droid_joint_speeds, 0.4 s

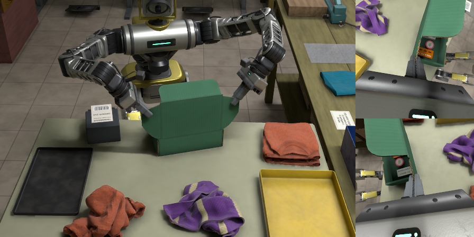R joints 101 32 -79 55 -57 89 -58, 571 -139 990, 3 63 -78, 100 -4 0, 2. L joints 123 33 -124 60 -23 76 -70, 564 160 990, 6 -63 -78, -100 -9 0, 2. Torso joints 251. Base. Camera 1912 -350 1916, -80 19 -57, 22 97 0

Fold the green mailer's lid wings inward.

[0.13, 0.36, -0.22, 0.75, -0.12, -0.57, 0.88, 1.00, 0.24, 0.29, -0.02, 0.70, -0.40, -0.61, 0.91, 1.00, 0.000, 0.000, 0.000, 0.000]
